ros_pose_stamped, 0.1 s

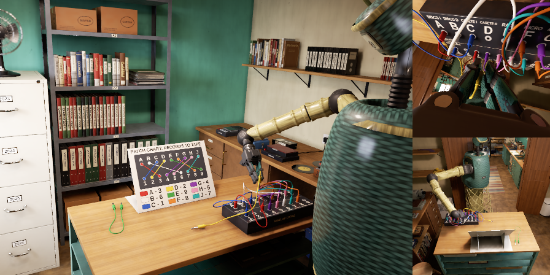R 577 -489 987, -58 51 -64, -66 -75 -1, 12. Camera 12 919 1575, 50 -82 -26, -84 -53 5
pose: {position: {x: 0.5769, y: -0.4890, z: 0.9867}, orientation: {x: -0.847, y: 0.318, z: 0.397, w: 0.153}}
gripper: {position: 0.0124}

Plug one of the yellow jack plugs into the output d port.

pose: {position: {x: 0.5863, y: -0.5011, z: 0.9755}, orientation: {x: -0.847, y: 0.319, z: 0.397, w: 0.154}}
gripper: {position: 0.0000}
